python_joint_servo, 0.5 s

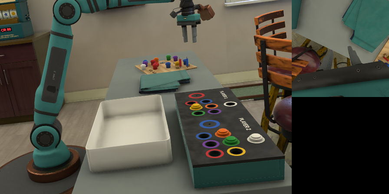R joints -2 16 77 -1 87 -32, 822 22 984, 0 -1 -100, -56 83 -1, 44. Base. Camera 393 -1473 1238, 11 94 -32, 98 -16 -12
arm.servo_j([-0.032, 0.281, 1.348, -0.009, 1.512, -0.559])
arm.gripper.move(0.044)
base.move(0.000, 0.000, 0.000)

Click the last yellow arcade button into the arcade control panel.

arm.servo_j([-0.224, 0.336, 1.270, -0.002, 1.533, -0.409])
